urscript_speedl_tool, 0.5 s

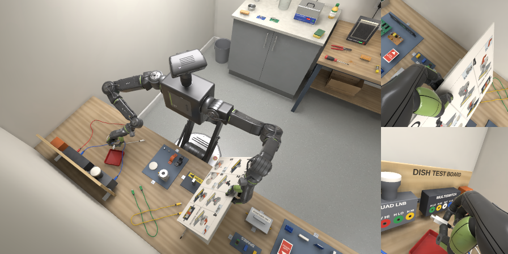R -559 1200 614, -37 79 -49, -91 -42 -1, 1, tips 18 36 106, 18 57 108, 6 45 63, -10 43 55, -22 42 51. L 118 960 243, -67 72 19, -30 -50 81, 0, tips 22 -46 121, 23 -59 124, 6 -52 122, -10 -43 56, -22 -42 51. Base. Camera 1364, -5 85 53, 100 5 0

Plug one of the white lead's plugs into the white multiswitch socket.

speedl(in_tool([0.001, -0.001, -0.001, 0.00, 0.00, 0.00]), a=5) # right
rq_move(255) # right
set_thumb([-0.002, 0.000, 0.002]) # right
set_index([0.000, -0.001, -0.002]) # right
set_middle([0.000, 0.000, 0.000]) # right
set_ring([0.000, 0.000, 0.000]) # right
set_little([0.000, 0.000, 0.000]) # right
speedl(in_tool([-0.001, -0.002, -0.001, 0.00, 0.00, 0.00]), a=5) # left
rq_move(255) # left
set_thumb([0.000, 0.000, 0.000]) # left
set_index([0.000, 0.000, 0.000]) # left
set_middle([0.000, 0.000, 0.000]) # left
set_ring([0.000, 0.000, 0.000]) # left
set_little([0.000, 0.000, 0.000]) # left
set_base([0.000, 0.001, 0.000])
